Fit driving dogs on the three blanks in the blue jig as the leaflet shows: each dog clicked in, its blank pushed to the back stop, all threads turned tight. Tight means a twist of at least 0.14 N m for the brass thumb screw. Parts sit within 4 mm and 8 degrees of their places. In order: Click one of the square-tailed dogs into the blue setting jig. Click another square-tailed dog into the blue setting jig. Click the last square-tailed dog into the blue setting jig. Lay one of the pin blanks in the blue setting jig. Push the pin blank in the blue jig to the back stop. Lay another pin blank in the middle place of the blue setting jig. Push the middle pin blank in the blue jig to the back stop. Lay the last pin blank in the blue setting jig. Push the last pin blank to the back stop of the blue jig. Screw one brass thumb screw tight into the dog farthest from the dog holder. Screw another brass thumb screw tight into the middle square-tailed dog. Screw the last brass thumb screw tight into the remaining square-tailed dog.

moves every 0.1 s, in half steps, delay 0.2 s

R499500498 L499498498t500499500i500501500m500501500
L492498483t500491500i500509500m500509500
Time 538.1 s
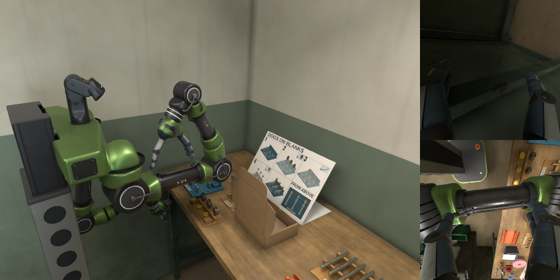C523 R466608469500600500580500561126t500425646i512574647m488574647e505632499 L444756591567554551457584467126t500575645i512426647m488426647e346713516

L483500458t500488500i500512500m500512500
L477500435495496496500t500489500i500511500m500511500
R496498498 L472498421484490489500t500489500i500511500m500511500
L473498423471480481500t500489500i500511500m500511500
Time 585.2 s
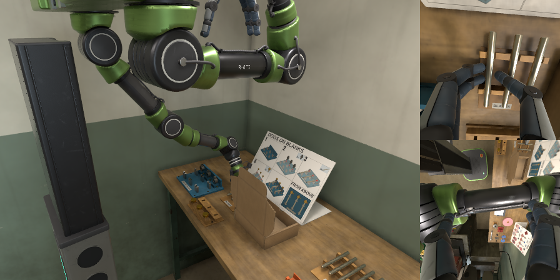C523 R511502426500600500580500560126t500425646i512574647m488574647e550526455 L536690544512599506547500412020t500519644i512481646m488482646e456591516

hold
hold
Lt500496501i500504501m500505500
Lt500495500
Lt500495500i500504500m500506500
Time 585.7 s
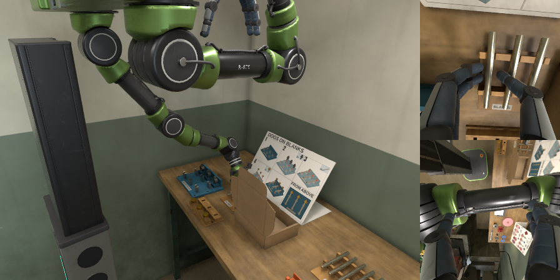C523 R511502426500600500580500560126t500425646i512574647m488574647e550526455 L536690544512599507547500412022t500520645i512480646m488480647e457591516

Lt500494500i500506500m500506500
Lt500494500i500506500m500506500
Lt500494500m500501500
Lt500499499i500502499m500502499
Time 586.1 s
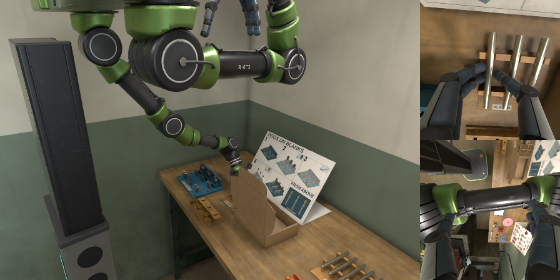C523 R512502426500600500580500560126t500425646i512574647m488574647e550526455 L536690544512599507547500412010t500513646i512485647m488486647e457591516

Lt500494497i500505497m500506497
Lt500490495i500509496m500510496
Lt500487494i500511496m500512496
L498484497i500511496m500511496
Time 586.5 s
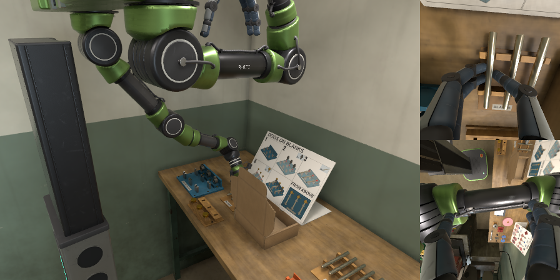C523 R512502426500600500580500560126t500425646i512574647m488574647e550526455 L536690544512599507548500412007t500511645i512487647m488488647e457591516

L498460497
L492430499
L478402501
L448404507
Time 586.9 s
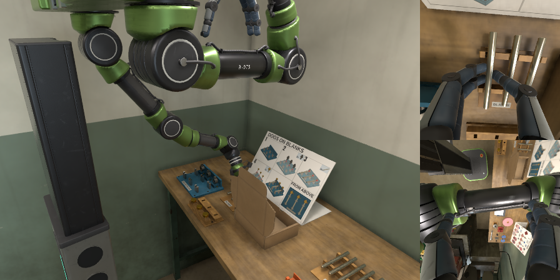C523 R512502426500600500580500560126t500425646i512574647m488574647e550526455 L536687544512599507547500412006t500511645i512487647m488489647e455593515

L410432512
L379464515
L362484518
L356494520
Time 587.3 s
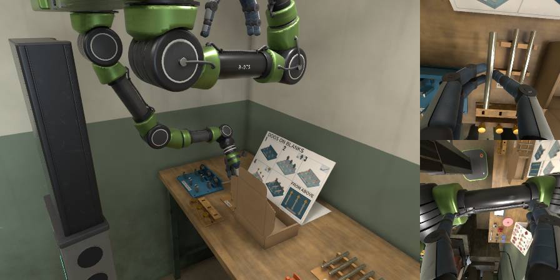C523 R512502426500600500580500560126t500425646i512574647m488574647e550526455 L527673545512599507547500412006t500511645i512487647m488489647e443600509

L354496519
L363504517
L379516515
L407530512
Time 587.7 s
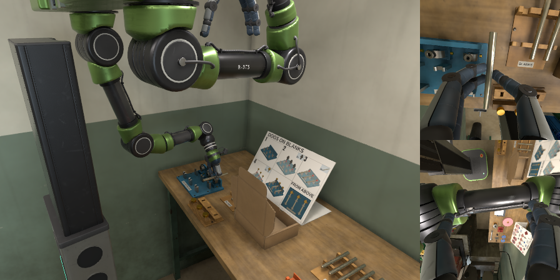C523 R511502426500600500580500560126t500425646i512574647m488574647e550526455 L501672549513599507547500412006t500511645i512487647m488489647e423608500

L440542507
L470542503
hold
hold
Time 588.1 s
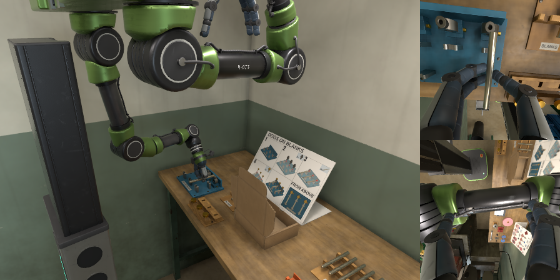C523 R511502426500600500580500560126t500425646i512574647m488574647e550526455 L489678550512599506547500412006t500511645i512487647m488489647e418609497

L499502498
hold
hold
L497510500
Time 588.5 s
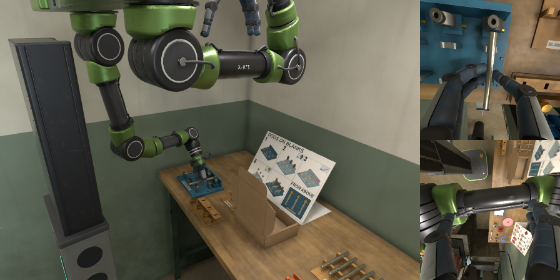C523 R512502426500600500580500560126t500425646i512574647m488574647e550526455 L488680550512599507548500412006t500511645i512487647m488489647e418609497

L497520500500498497500
L497526500
L497524500
L499516498
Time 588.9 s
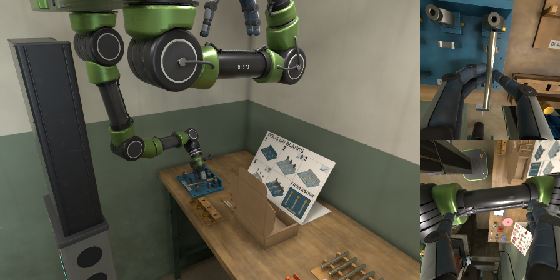C523 R511502426500600500580500560126t500425646i512574647m488574647e550526455 L488682551513599507548500412006t500511645i512487647m488489647e418609497

hold
hold
hold
Lt500492497i500508497m500508497
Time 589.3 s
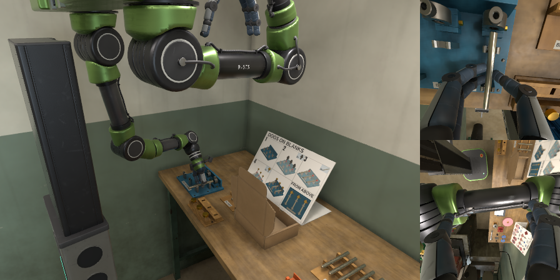C523 R511502426500600500580500560126t500425646i512574647m488574647e550526455 L488685551513599507548500412007t500511645i512487647m488488647e418609498

Lt500497499i500503499m500503499
Lt500501500i500499500m500499500
Lt500502500i500498500m500498500
Lt500503500i500497500m500497500
Lt500504500i500496500m500496500
Lt500506500i500496500m500495500
Li500498500m500497500
hold
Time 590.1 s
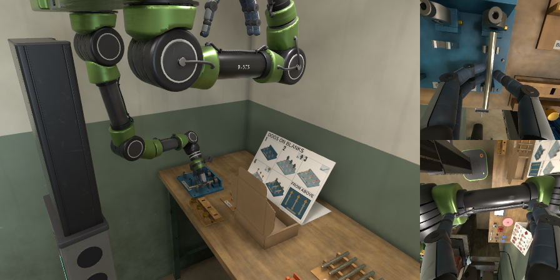C523 R511502426500600500580500560126t500425646i512574647m488574647e550526455 L488685551513599507548500412016t500516645i512483647m488483647e418609498

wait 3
L497494500
L496478498
L488460497
L460462487
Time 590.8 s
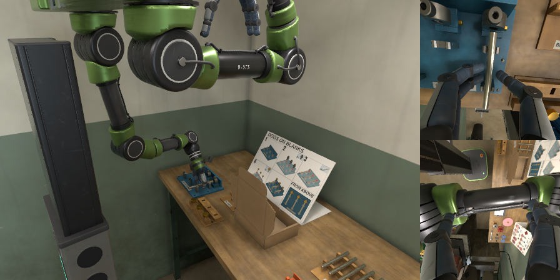C523 R511502426500600500580500560126t500425646i512574647m488574647e550526455 L488685551513599507548500412020t500519645i512482647m488482647e418609497

L429474478
L403490470500502503500
L395498469
L413516473
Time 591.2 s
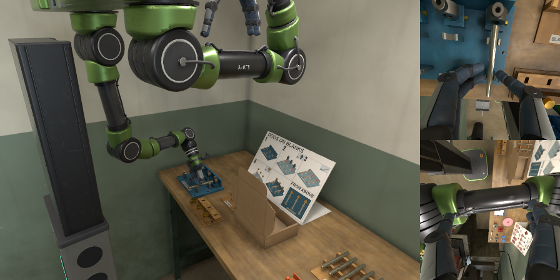C523 R512502426500600500580500560126t500425646i512574647m488574647e550526455 L481679549513599507548500412020t500519645i512482647m488482647e412609491

L440530483
L476532495
L502524503
L521512512
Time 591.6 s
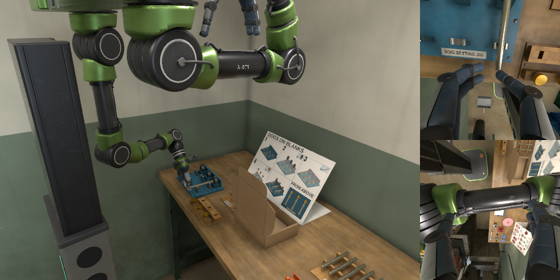C523 R511502426500600500580500560126t500425646i512574647m488574647e550526455 L468682545513599507547500412020t500519645i512482647m488482647e408610485

L528504514
L529500516
L528498514
L524498512
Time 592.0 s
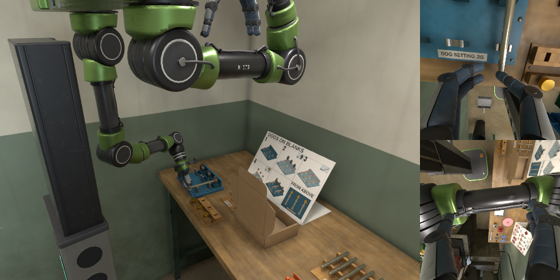C523 R512502426500600500580500560126t500425646i512574647m488574647e550526455 L471684547512599507547500412020t500519645i512482647m488482647e410610488

L520498510
L512500506
L507500502
L503498500
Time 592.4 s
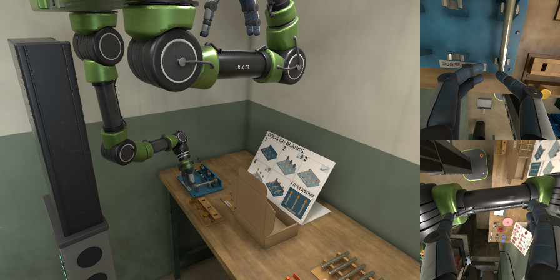C523 R511502426500600500580500560126t500425646i512574647m488574647e550526455 L475684549512599507547500412020t500519645i512482647m488482647e412609491

hold
Lt500501501
hold
L496490498t500503501i500499500m500498500
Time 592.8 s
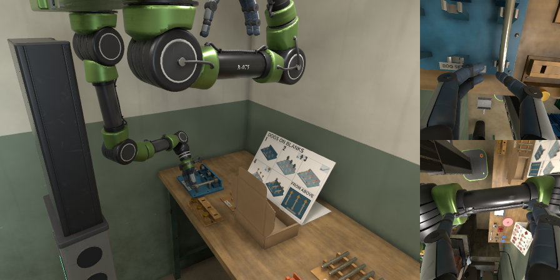C523 R511502426500600500580500560126t500425646i512574647m488574647e550526455 L475684549512599506547500412020t500519645i512482647m488482647e412609492

L488476494
L490452493t500503500
L501426494
L530422493t500500499
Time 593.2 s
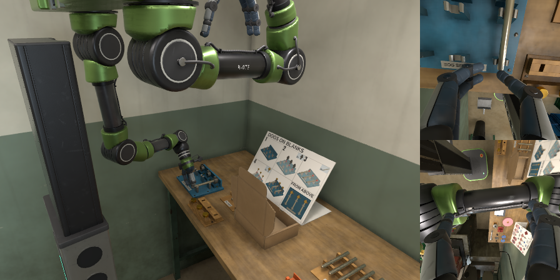C523 R511502426500600500580500560126t500425646i512574647m488574647e550526455 L474682549512599506547500412023t500521646i512481647m488481647e412610491

L569442486t500499500
L602468479t500499500
L621486475
L627492473
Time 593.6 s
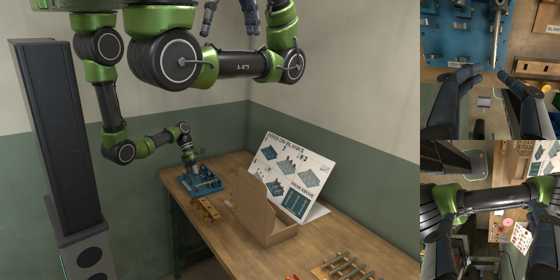C523 R511502426500600500580500560126t500425646i512574647m488574647e550526455 L483671547512599507547501412024t500521646i512481647m488480647e413609492

L629496472
L627496470
L627496470
L627496470
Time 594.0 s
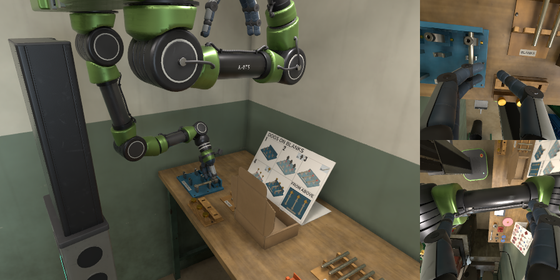C523 R512502426500600500580500560126t500425646i512574647m488574647e550526455 L505671543511599507547501412023t500521646i512481647m488480647e424608499

L627496470
L623502471
L614514473
L593528478
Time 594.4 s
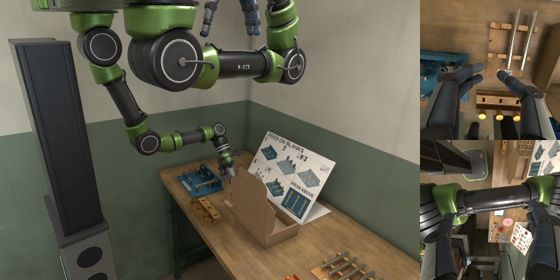C523 R511502426500600500580500560126t500425646i512574647m488574647e550526455 L523670539511599507547501412023t500521646i512481647m488480647e434605503

L568538484
L540536490
hold
hold
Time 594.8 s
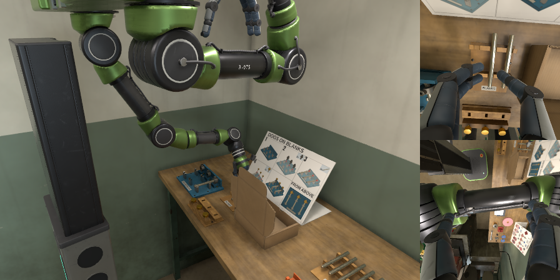C523 R512502426500600500580500560126t500425646i512574647m488574647e550526455 L539675535511599507547500412023t500521646i512481647m488480647e448598508

L499500498
hold
hold
L499518498
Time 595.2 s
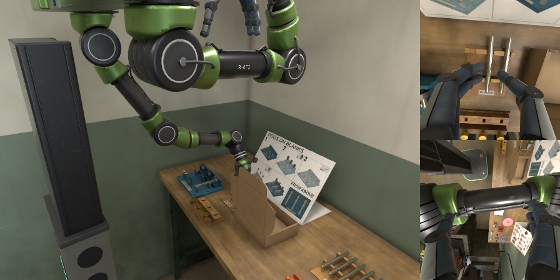C523 R511502426500600500580500560126t500425646i512574647m488574647e550526455 L540677535512599507547500412023t500521646i512481647m488480647e451597508

L499534498500498500500
L497542500
L497540500
L497534500
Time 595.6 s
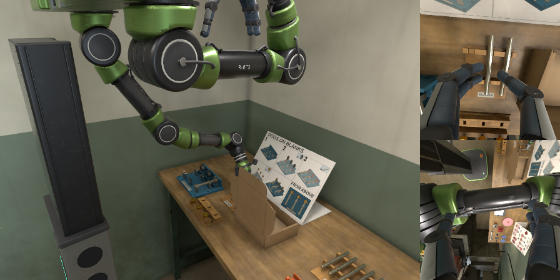C523 R512502426500600500580500560126t500425646i512574647m488574647e550526455 L541682535512599507548500412023t500521646i512481647m488480647e453596509

L497530500
L497528500
L497524500
L497516500
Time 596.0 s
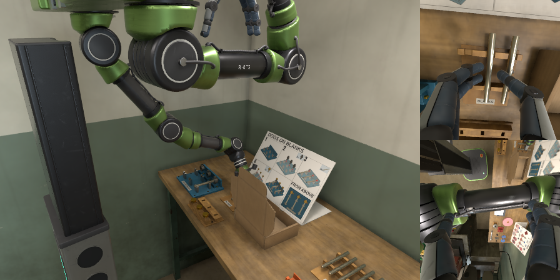C523 R512502426500600500580500560126t500425646i512574647m488574647e550526455 L540687535512599507548500412023t500521646i512481647m488480647e456594511

hold
hold
hold
hold
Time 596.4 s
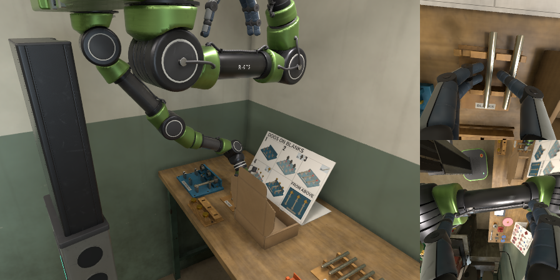C523 R512502426500600500580500560126t500425646i512574647m488574647e550526455 L540690535512599507548500412023t500520646i512481647m488480647e458592512

hold
hold
L498496497
hold
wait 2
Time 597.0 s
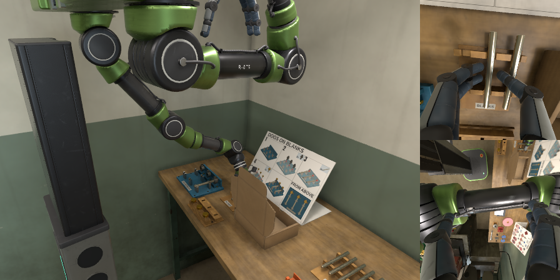C523 R512502426500600500580500560126t500425646i512574647m488574647e550526455 L540690535512599507548500412023t500520646i512481647m488480647e458592512

Lt500496500i500505500m500506500
Lt500495500i500506500
Lt500495500m500506500
Lt500495500i500506500m500507500
Lt500495500i500501499m500507499
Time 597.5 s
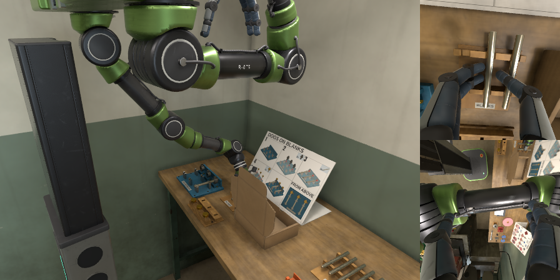C523 R512502426500600500580500560126t500425646i512574647m488574647e550526455 L540690535512599507548500412017t500518646i512484647m488484647e458592512

Lt500495500m500501499
Lt500495500i500500499m500500499
Lt500497499i500505499m500506498
Lt500493496i500509497m500511496
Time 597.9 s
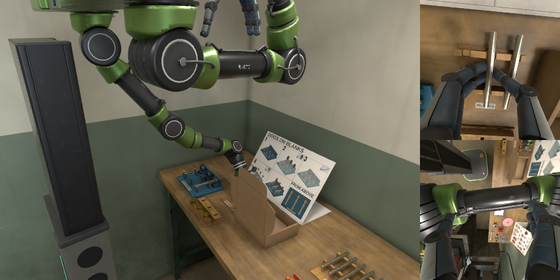C523 R511502426500600500580500560126t500425646i512574647m488574647e550526455 L540690535512599507548500412009t500513646i512486647m488487648e458592512

Lt500489494i500513496m500515495
L497494500
L499474498m500513495
L496448498t500489495
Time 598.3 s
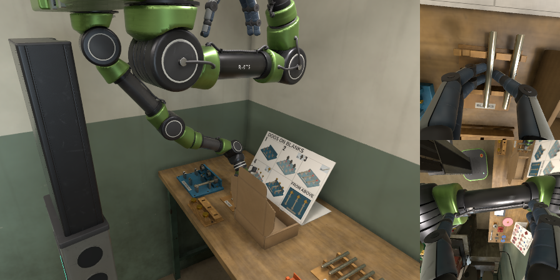C523 R512502426500600500580500560126t500425646i512574647m488574647e550526455 L540690535512599507548500412007t500511645i512487647m488488647e458592512

L487418502i500510496m500511495
L471402511t500488494
L439418528
L407448546
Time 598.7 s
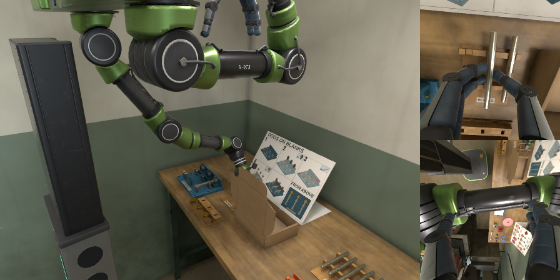C523 R512502426500600500580500560126t500425646i512574647m488574647e550526455 L540683535512599507548500412006t500512645i512488647m488489647e453595509

L386476557
L376490565
L373496564
L372498563
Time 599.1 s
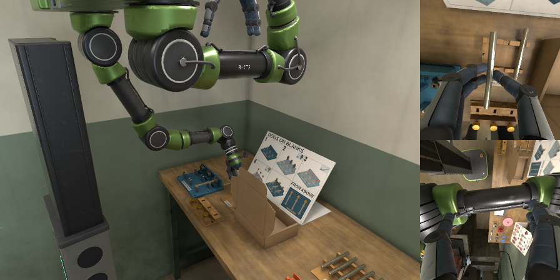C523 R511502426500600500580500560126t500425646i512574647m488574647e550526455 L525673543512599507548500412006t500512645i512488647m488489647e437603506

L374498561
L374498561
L375498563
L377500562
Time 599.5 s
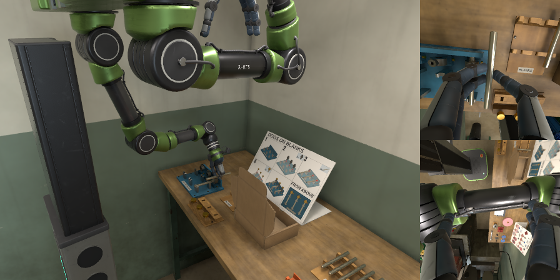C523 R511502426500600500580500560126t500425646i512574647m488574647e550526455 L507672552513599506548500412006t500512645i512488647m488489647e429606505

L389512555
L407522546
L437538529
L465544516
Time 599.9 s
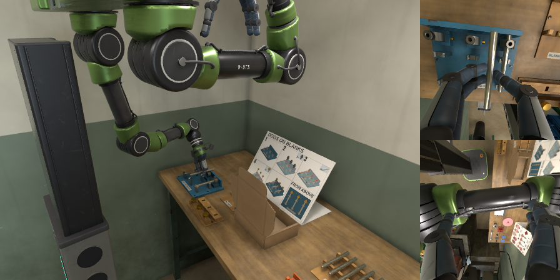C523 R511502426500600500580500560126t500425646i512574647m488574647e550526455 L485673564513599507548500412006t500512645i512488647m488489647e421607504

L485534506501502502500
hold
hold
L499498498500500500500
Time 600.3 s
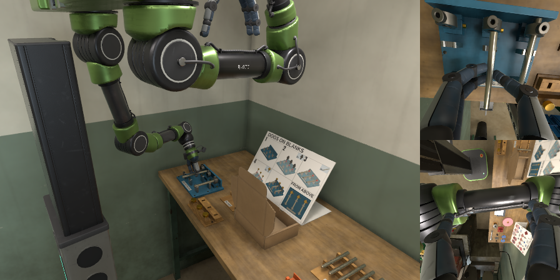C523 R511502426500600500580500560126t500425646i512574647m488574647e550526455 L479679567512599506548500412006t500512645i512488647m488489647e420607506

hold
hold
L497508500502498499500
L498518501502498496500
L498524501
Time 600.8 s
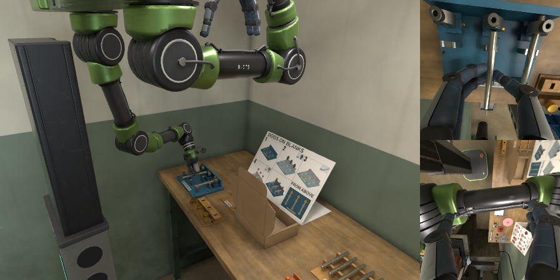C523 R511502426500600500580500560126t500425646i512574647m488574647e550526455 L479680567512599506548500412006t500512645i512488647m488489647e420607506

L498522501
L499514498
L499506498
hold
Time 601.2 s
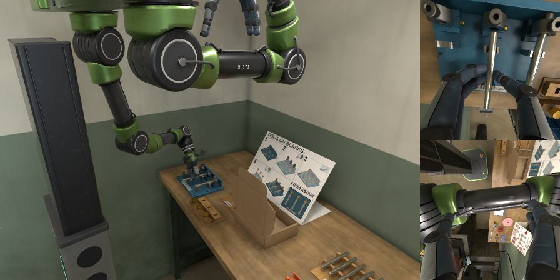C523 R511502426500600500580500560126t500425646i512574647m488574647e550526455 L479684567514599507548500412006t500512645i512488647m488489647e420607506

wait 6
L500500497t500494498i500505498m500505498
Lt500499500i500501500m500501500
L499498498t500502500i500499500m500499500
Lt500503500i500497500m500498500
Lt500504500i500496500m500497500
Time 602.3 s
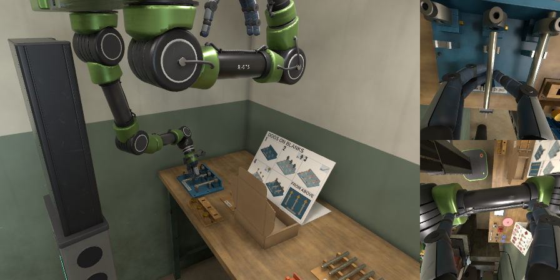C523 R511502426500600500580500560126t500425646i512574647m488574647e550526455 L479685567514599507548500412008t500513645i512487647m488488647e421607506

Lt500505500i500496500m500494500
hold
Lm500497500
hold
hold
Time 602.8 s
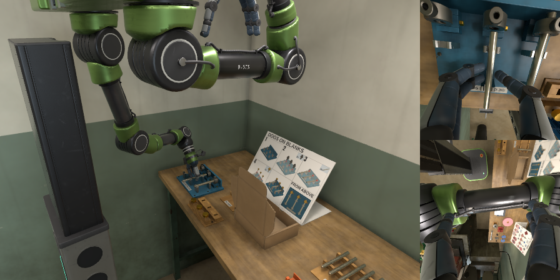C523 R511502426500600500580500560126t500425646i512574647m488574647e550526455 L479685567514599507548500412018t500518645i512483647m488483647e421607506

Lt500501501
hold
L499488498m500500499
L495468496
L476460491
L444466482
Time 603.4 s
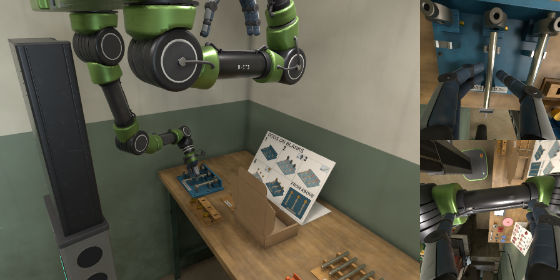C523 R511502426500600500580500560126t500425646i512574647m488574647e550526455 L479684567514599507548500412020t500520646i512482647m488482647e421607506

L414482472498500501500
L396492468
L403506470500502503500
L428524476500502503500
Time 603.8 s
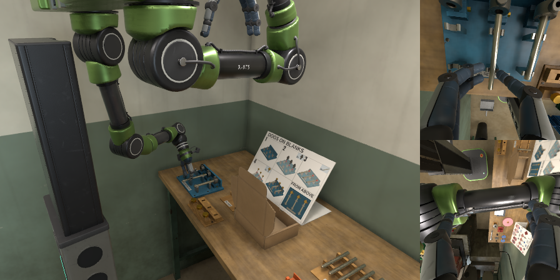C523 R511502426500600500580500560126t500425646i512574647m488574647e550526455 L470679564514599507548500412020t500520646i512482647m488482646e416608501

L460532487
L492530499
L514518509
L526508515
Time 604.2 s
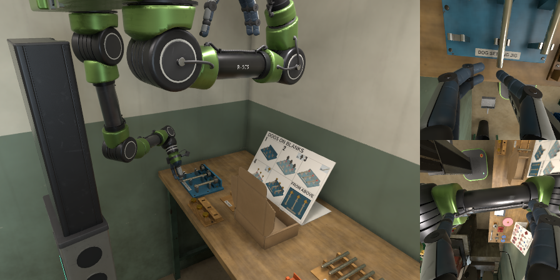C523 R511502426500600500580500560126t500425646i512574647m488574647e550526455 L459683561513599507548500412020t500520646i512482647m488482646e412609494

L528502514
L528500514
L525498514
L524498512
